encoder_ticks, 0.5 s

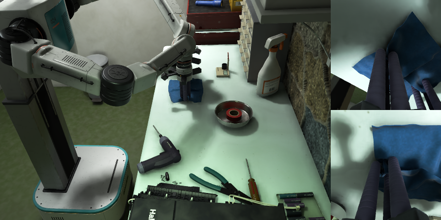R joints 73 18 95 82 38 109 149, 621 -1 14, 0 -5 -100, -86 50 -3, 19. L joints 103 30 54 93 -59 -72 -43, 619 134 23, 0 0 -100, 87 -50 0, 9. Torso joints 735. Camera 690 -1130 808, -12 79 -61, 99 9 -7
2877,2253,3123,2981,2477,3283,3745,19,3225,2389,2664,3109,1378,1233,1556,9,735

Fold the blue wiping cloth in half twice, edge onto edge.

2875,2245,3121,2975,2476,3281,3746,7,3225,2389,2664,3109,1379,1233,1555,4,735
